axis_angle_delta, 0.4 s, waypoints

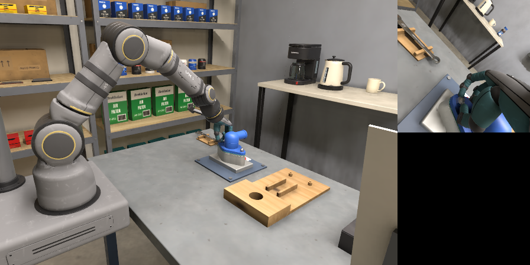R 595 31 891, 0 1 -100, 100 0 0, 1, tips 7 29 90, 21 48 92, 6 38 63. Base. Camera -43 -661 1266, 57 75 -34, 80 -60 2

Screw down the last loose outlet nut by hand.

position: 0.0 0.0 0.0; gripper: 0.0; thumb: 0.8 0.2 -0.2; index: -0.5 -0.3 -0.2; middle: 0.0 0.0 0.0
base: 0.0 0.0 0.0
